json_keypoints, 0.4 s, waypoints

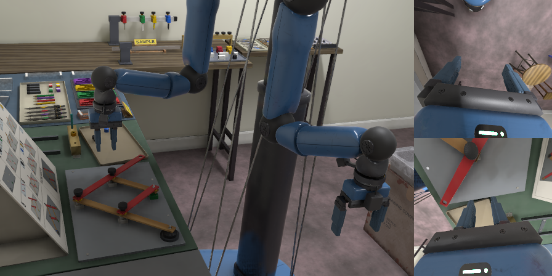R 407 -212 893, 0 0 -100, 96 -27 0, 36. L 80 498 938, 0 0 -100, -94 34 0, 94. Base. Camera 925 1015 1604, -53 -72 -45, -82 56 7
{"right": {"points": [406.6, -212.2, 1013.3, 379.4, -204.3, 893.3, 433.7, -219.4, 893.2]}, "left": {"points": [80.4, 498.4, 1058.1, 26.8, 518.0, 938.1, 133.8, 478.8, 938.0]}, "base": [0.0, 0.0, 0.000]}

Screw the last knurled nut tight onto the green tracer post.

{"right": {"points": [394.7, -264.7, 1005.6, 366.7, -269.8, 885.7, 422.3, -259.9, 885.5]}, "left": {"points": [80.2, 498.4, 1058.1, 26.6, 518.1, 938.1, 133.6, 478.8, 938.0]}, "base": [0.1, -0.2, 0.000]}
